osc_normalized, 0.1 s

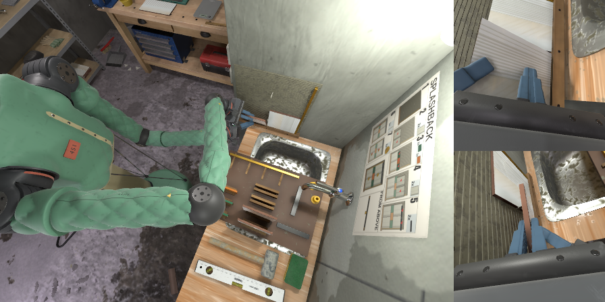R 825 142 168, 78 -13 -62, -45 -80 -39, 9. L 828 146 97, 95 28 -10, -10 -2 -99, 0. Base. Camera 735 -379 1053, -5 38 -93, 99 -12 -10

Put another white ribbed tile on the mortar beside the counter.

[0.000, 0.002, -0.003, -0.003, 0.003, -0.001, 0.57, 0.000, 0.000, 0.000, 0.000, 0.000, 0.000, 1.00, 0.000, 0.000, 0.000]
